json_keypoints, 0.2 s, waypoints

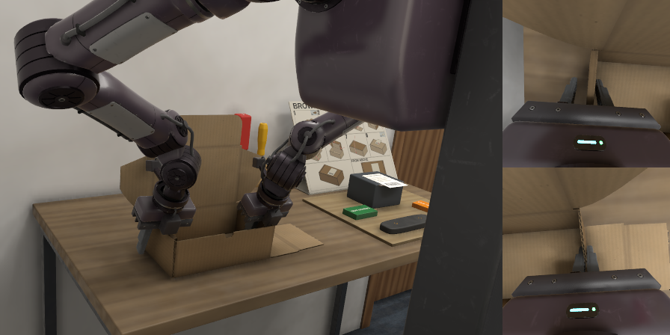R 490 -104 24, 49 1 -87, -1 -100 -1, 3. L 498 137 31, 39 7 -92, -2 -100 -8, 35. Base. Camera -374 542 487, 78 -57 -27, -57 -82 10
{"right": {"points": [431.1, -104.4, 128.9, 490.3, -92.2, 24.6, 490.1, -114.9, 24.3]}, "left": {"points": [451.8, 128.5, 141.5, 497.9, 109.6, 28.9, 498.8, 164.1, 33.5]}, "base": [0.0, 0.0, 0.000]}

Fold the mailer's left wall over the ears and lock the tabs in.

{"right": {"points": [430.2, -111.6, 122.8, 490.1, -102.9, 18.7, 489.6, -122.9, 18.7]}, "left": {"points": [452.2, 132.9, 139.0, 498.3, 117.1, 26.1, 498.9, 170.2, 31.6]}, "base": [0.0, -0.1, 0.000]}
